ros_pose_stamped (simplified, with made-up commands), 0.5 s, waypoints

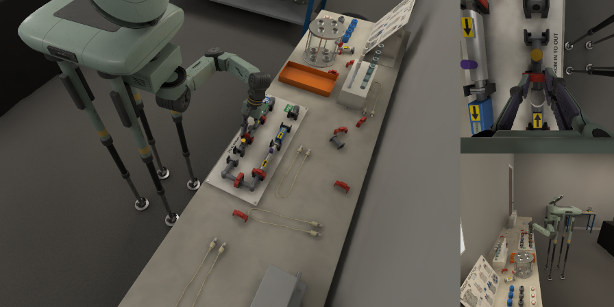R 519 99 75, -3 -29 -96, -100 9 0, 27. Base. Camera 805 -709 1080, -25 53 -81, 91 41 -1
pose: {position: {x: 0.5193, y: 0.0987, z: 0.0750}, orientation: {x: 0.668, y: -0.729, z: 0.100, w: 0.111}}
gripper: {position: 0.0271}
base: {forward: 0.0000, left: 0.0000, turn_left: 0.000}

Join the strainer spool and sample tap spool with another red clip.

pose: {position: {x: 0.5196, y: 0.0972, z: 0.0660}, orientation: {x: 0.666, y: -0.732, z: 0.095, w: 0.110}}
gripper: {position: 0.0000}
